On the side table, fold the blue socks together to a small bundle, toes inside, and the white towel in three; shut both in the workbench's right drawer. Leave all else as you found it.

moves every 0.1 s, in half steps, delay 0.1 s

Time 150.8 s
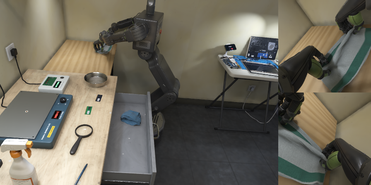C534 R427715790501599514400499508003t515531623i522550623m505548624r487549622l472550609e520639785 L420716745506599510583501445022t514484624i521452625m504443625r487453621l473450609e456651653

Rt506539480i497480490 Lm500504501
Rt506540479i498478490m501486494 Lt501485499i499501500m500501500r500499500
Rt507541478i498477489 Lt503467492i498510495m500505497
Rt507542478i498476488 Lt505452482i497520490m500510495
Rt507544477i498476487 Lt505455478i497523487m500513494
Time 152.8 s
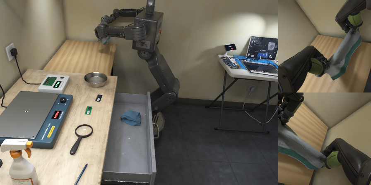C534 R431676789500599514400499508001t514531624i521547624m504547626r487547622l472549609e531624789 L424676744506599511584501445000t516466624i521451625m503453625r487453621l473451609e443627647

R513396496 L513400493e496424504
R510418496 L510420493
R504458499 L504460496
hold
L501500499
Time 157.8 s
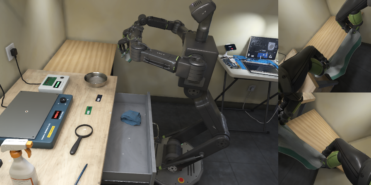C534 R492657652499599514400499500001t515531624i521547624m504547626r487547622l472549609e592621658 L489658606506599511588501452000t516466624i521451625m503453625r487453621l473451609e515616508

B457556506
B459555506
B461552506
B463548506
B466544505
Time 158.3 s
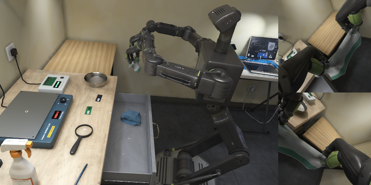C534 R507657617499599514400499497001t515531624i521547624m504547626r487547622l472549609e605621625 L505658571505599512589501454000t516466624i521451625m503453625r487453621l473451609e532616474

B470540505
B473535504
B477530504
B482525503
B486519502
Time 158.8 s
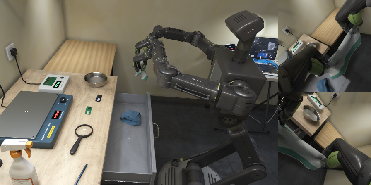C534 R517657594499599514400499496001t515531624i521547624m504547626r487547622l472549609e614621605 L515658548505599512590501456000t516466624i521451625m503453625r487453621l473451609e544616453

B491512501
hold
hold
hold
hold
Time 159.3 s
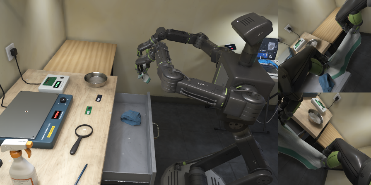C534 R518657589499599514400499495001t515531624i521547624m504547626r487547622l472549609e616621602 L517658543505599512590500456000t516466624i521451625m503453625r487453621l473451609e546616450

hold
hold
hold
hold
hold
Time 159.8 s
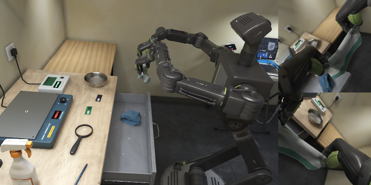C534 R519657589499599514400499495001t515531624i521547624m504547626r487547622l472549609e616621602 L517658543505599512590501456000t516466624i521451625m503453625r487453621l473451609e545616449

R501498499
hold
hold
hold
hold
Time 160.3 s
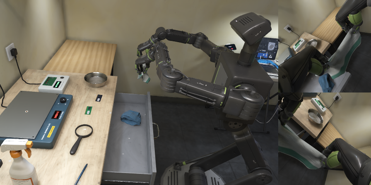C534 R519657589499599514400499495001t515531624i521547624m504547626r487547622l472549609e616621602 L517658543505599512590501456000t516466624i521451625m503453625r487453621l473451609e545616449

hold
hold
hold
hold
hold
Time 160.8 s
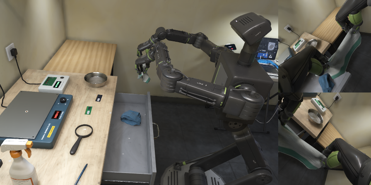C534 R519657589499599514400499495001t515531624i521547624m504547626r487547622l472549609e616621602 L517658543505599512590501456000t516466624i521451625m503453625r487453621l473451609e545616449

hold
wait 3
R502500452 L503500451
R502502408500498500500 L504504407500498500500
R502504384 L502506384
R501504387500498500500 L504504384500498500500e476504397
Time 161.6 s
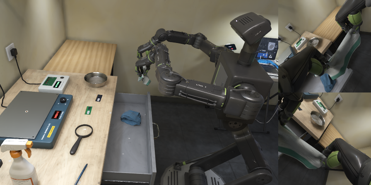C534 R519658577498599514400499494001t515531624i521547624m504547626r487547622l472549609e611622601 L518659531505599512590501457000t516466624i521451625m503453625r487453621l473451609e540617434

R503506391500496500500 L506506388e483498399
R504504395 L505506394499498499500
R504504395500498500500e439504475 L505506394499496499500
R503504394500498500500 L506504391
R503504391500496500500 L504506390
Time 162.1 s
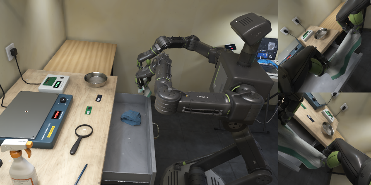C534 R519660548498599514400499492001t515531624i521547624m504547626r487547622l472549609e596624595 L519661502504599512591501459000t516466624i521451625m503453625r487453621l473451609e538619406

R501506390 L504506390499498499500
R501506392 L506506391e529504399
R503506394500498500500 L505506394500498500500e538500400
R503504394500496500500 L505506394500498500500e546500400
R504506393 L506508391
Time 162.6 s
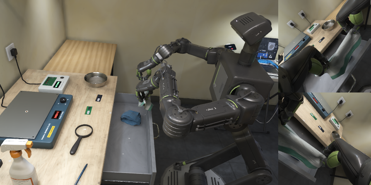C534 R518662519498599514400499490001t515531624i521547624m504547626r487547622l472549609e576627580 L520663473504599512592501461000t516466624i521451625m503453625r487453621l473451609e547620378

R504506393500498500500 L506508391497498500500
R503504394500498500500 L505504394
R503506397500498500500 L504504395499498499500
R503506397500498500500e451502412 L504506395
R504514398500496500500e458500411 L505514397500498500500
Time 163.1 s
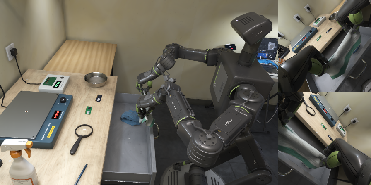C534 R519664490498599514401500488001t515531624i521547624m504547626r487547622l472549609e560629557 L521665444504599512593501462000t516466624i521451625m503453625r487453621l473451609e567621354

R502524402 L505526403500496500500
R502550419 L503550421
R502576446 L504576445
R502596473 L501594472e520516492
R500602494 L499600493e497518503
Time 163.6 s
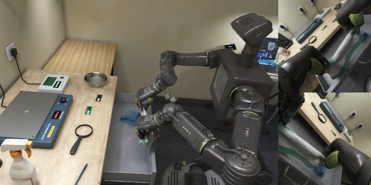C534 R519678468498599515401500487001t515531624i521547624m504547626r487547622l472549609e556637540 L522679422504599512593500464000t516466624i521451625m503453625r487453621l473451609e583623344

R497604503 L496600501
R490602504 L491598503
R477588502499498501500e512536489 L477588502
R465578500e509526486 L463578501
R455564501e505520479 L455562501
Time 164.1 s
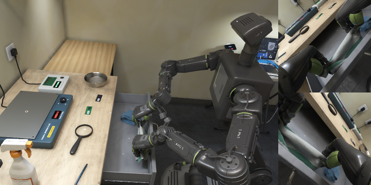C534 R515704468497599514401499486001t515531624i521547624m504547626r487547622l472549609e560648538 L517705422504599512593500464000t516466624i521451625m503453625r487453621l473451609e577632348

R452554501 L452548501
R449542504 L450538502
R453534502t506545476i496477486 L453530502t505457476r500499501
R472518502t504534485i498488493m500496496r499507501l498506501 L472516502t503468485i498515492m501503496r500493502l498494501
R490504501t501509497i500510501m500512499r499517501l498517501 L490502501t500494498i500493500m501485500r500485501l498483501
